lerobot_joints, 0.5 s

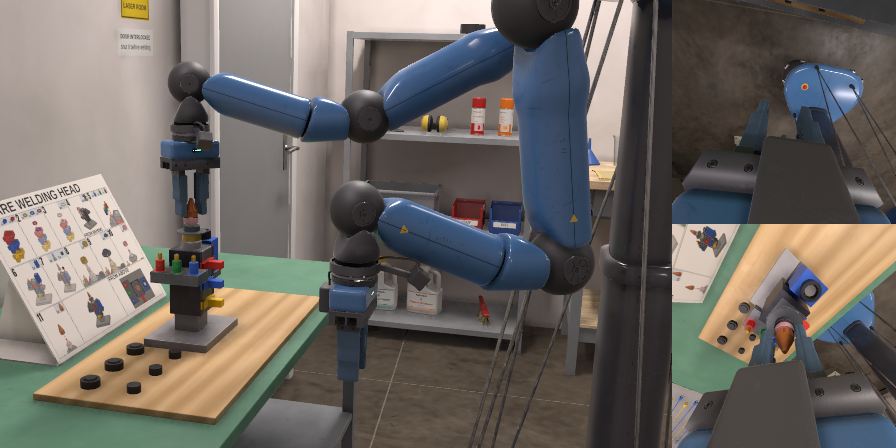R joints -24 54 52 0 -107 63, 658 37 1115, 0 0 -100, -64 -77 0, 29. L joints 27 -17 129 0 -112 -27, 291 325 969, 0 0 -100, 0 -100 0, 37. Torso joints 801. Base. Camera 75 1351 1395, 23 -95 -21, -97 -24 3
{"right_j1.pos": -23.5, "right_j2.pos": 54.1, "right_j3.pos": 52.5, "right_j4.pos": 0.2, "right_j5.pos": -106.5, "right_j6.pos": 63.1, "right_grip.pos": 30, "left_j1.pos": 27.4, "left_j2.pos": -17.0, "left_j3.pos": 129.0, "left_j4.pos": 0.1, "left_j5.pos": -112.0, "left_j6.pos": -27.2, "left_grip.pos": 40, "t1.pos": 801.4, "forward.pos": 0.0, "left.pos": 0.0, "turn_left.pos": 0.0}

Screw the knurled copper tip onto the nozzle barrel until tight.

{"right_j1.pos": -23.5, "right_j2.pos": 54.4, "right_j3.pos": 52.0, "right_j4.pos": 0.2, "right_j5.pos": -106.5, "right_j6.pos": 3.4, "right_grip.pos": 30, "left_j1.pos": 27.5, "left_j2.pos": -17.0, "left_j3.pos": 129.0, "left_j4.pos": 0.1, "left_j5.pos": -112.0, "left_j6.pos": -27.3, "left_grip.pos": 40, "t1.pos": 801.4, "forward.pos": -0.1, "left.pos": 0.0, "turn_left.pos": 0.0}
